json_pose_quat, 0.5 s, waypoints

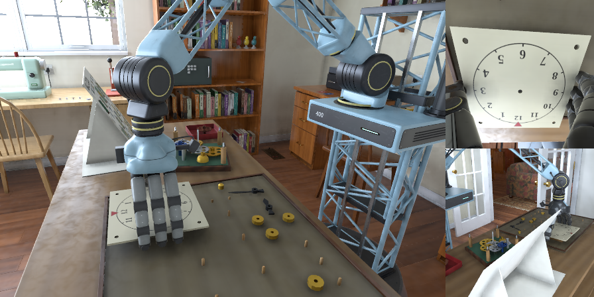R 806 135 37, 1 4 -100, 14 99 4, 152, tips 0 -105 167, 30 104 169, 0 104 169, -30 104 168. Base. Camera 912 663 396, -42 -83 -38, -89 45 2
{"arm": {"position": [0.806, 0.135, 0.037], "rotation": [0.002, 0.068, 0.997, 0.019], "gripper": 0.152, "thumb": [0.000, -0.105, 0.167], "index": [0.030, 0.104, 0.169], "middle": [0.000, 0.104, 0.169], "ring": [-0.030, 0.104, 0.168]}, "base": [0.000, 0.000, 0.000]}

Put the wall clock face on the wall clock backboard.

{"arm": {"position": [0.798, 0.125, 0.103], "rotation": [0.003, 0.072, 0.997, 0.019], "thumb": [0.000, -0.091, 0.174], "index": [0.030, 0.097, 0.172], "middle": [0.000, 0.096, 0.173], "ring": [-0.030, 0.095, 0.172]}}
